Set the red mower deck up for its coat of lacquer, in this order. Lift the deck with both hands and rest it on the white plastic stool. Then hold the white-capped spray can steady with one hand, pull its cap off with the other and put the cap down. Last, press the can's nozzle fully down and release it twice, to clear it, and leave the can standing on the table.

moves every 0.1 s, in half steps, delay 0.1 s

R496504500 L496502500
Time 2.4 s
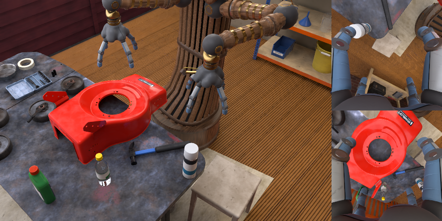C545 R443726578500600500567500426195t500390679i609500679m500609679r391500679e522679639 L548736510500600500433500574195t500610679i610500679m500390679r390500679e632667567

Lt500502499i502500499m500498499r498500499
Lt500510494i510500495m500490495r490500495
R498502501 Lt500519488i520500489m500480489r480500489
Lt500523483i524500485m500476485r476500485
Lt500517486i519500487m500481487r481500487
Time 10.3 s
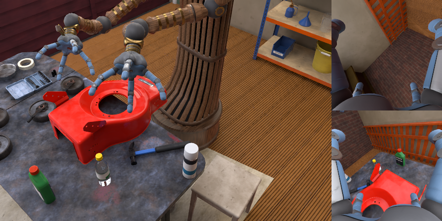C545 R387723552503537407445578529195t500372667i628500667m500628667r372500667e401754703 L469690460494540409489591540195t500628667i628500667m500372667r372500667e466710616

R530526539538492518500 L525592548536484537500e486476534
R533532542536494517500 L521598554537482534500e487476532
R534538544536494517500 L519606559538482532500e488484533
R532544545535496515500 L515606565536482528500e488484538
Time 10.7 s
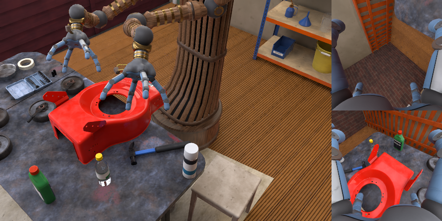C545 R394731562500561420433559545195t500372667i628500667m500628667r372500667e396746705 L475712473490560421459570558195t500628667i628500667m500372667r372500667e463706623

R530546544532496514500 L510606570536482524500e489486540
R526552545532496514500 L504606575537482521500e491490534
R520554546532498513500 L496604578536484517500e491494539
R514558548529500511500e488484507 L489600581534486514500e493496540
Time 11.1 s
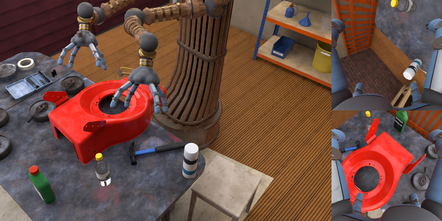C545 R400742574493577437426539555195t500372667i628500667m500628667r372500667e393742706 L476736490487577437441545567195t500628667i628500667m500372667r372500667e461705632

R509558551529502511500 L484596585533488512500e492496543
R503558553528502510500 L482592589533490510500e493494540
R499562553527504508500e488490518 L478590590532492508500
R495562554525504509500e487486521 L474586592533492505500
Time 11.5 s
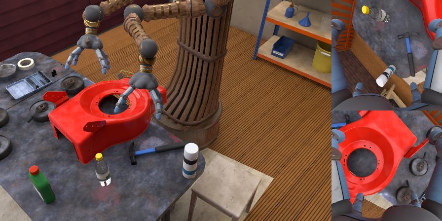C545 R401755587485587454425521563195t500372667i628500667m500628667r372500667e391740710 L472756511485588456432523569195t500628667i628500667m500372667r372500667e459705642

R492556558525506509500e492492521 L473578594533494505500
R490556557525506507500e495502518 L474572592530496504500
R489548550522506506500e496502515 L477560582525498502500
R490538542517504504500e497504514 L480548565520500500500
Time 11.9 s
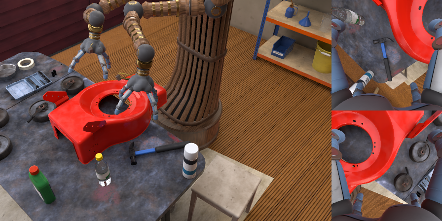C545 R398766600478593470427505569195t500372667i628500667m500628667r372500667e390740714 L466772532483595474429506570195t500628667i628500667m500372667r372500667e458705651

R493528529512502502500e498502512 L485536546515500500500
R496518515507502501500e498498505 L490522526509500501500
hold
R499504498 L499506498503500501500
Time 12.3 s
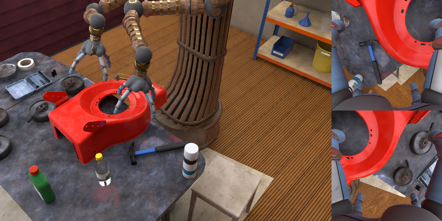C545 R397770605476594475428500570195t500372667i628500667m500628667r372500667e389741716 L464776540482597481428501570195t500628667i628500667m500372667r372500667e458705655

L500504496
hold
hold
R499504498
R498506496 L498506496
